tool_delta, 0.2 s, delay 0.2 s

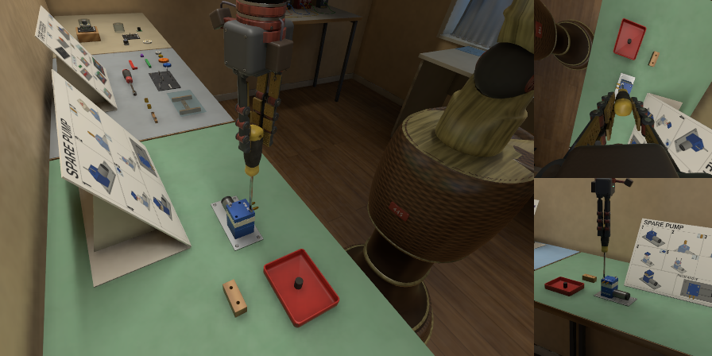R -6 267 415, -2 100 1, -65 -1 -76, 31. Camera 533, 4 66 75, 100 -6 0

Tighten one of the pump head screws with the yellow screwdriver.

R501500506500500500470
